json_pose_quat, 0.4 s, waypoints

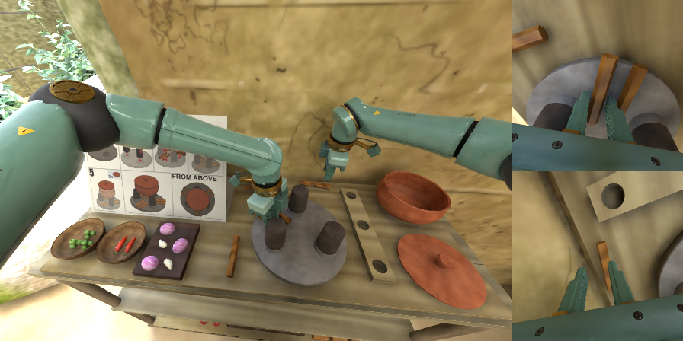R 651 -192 887, 16 -3 -99, -97 15 -16, 29. L 475 -14 850, -10 -14 -99, 86 -50 -1, 23. Base. Head 5 41. Camera 193 7 1282, 75 6 -66, 8 -100 0
{"right": {"position": [0.651, -0.192, 0.887], "rotation": [0.053, -0.648, 0.758, -0.063], "gripper": 0.029}, "left": {"position": [0.475, -0.014, 0.850], "rotation": [0.038, 0.864, 0.496, -0.077], "gripper": 0.023}, "base": [0.000, 0.000, 0.000], "head": [0.082, 0.720]}

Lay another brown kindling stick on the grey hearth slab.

{"right": {"position": [0.650, -0.187, 0.847]}, "left": {"position": [0.473, -0.009, 0.918], "rotation": [0.039, 0.869, 0.488, -0.074]}}
